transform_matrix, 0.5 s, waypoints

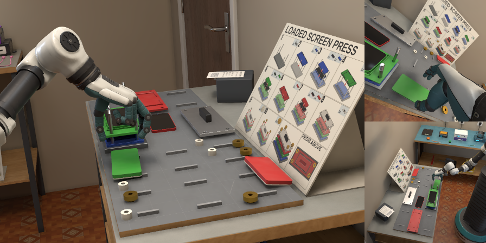R 431 -417 954, 0 1 -100, 58 -82 0, 68, tips 15 5 124, 24 88 125, 6 88 125, -10 40 66, -21 39 60. Base. Camera -450 -1029 1327, 84 44 -32, 45 -89 -7
matrix: 0.816 0.578 0.002 0.431 0.578 -0.816 0.007 -0.417 0.006 -0.004 -1.000 0.954; gripper: 0.068; thumb: 0.015 0.005 0.124; index: 0.024 0.088 0.125; middle: 0.006 0.088 0.125; ring: -0.010 0.040 0.066; little: -0.021 0.039 0.060
base: 0.000 0.000 0.000

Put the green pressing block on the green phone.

matrix: 0.816 0.578 0.003 0.433 0.578 -0.816 0.005 -0.416 0.005 -0.003 -1.000 0.891; thumb: 0.015 0.005 0.125
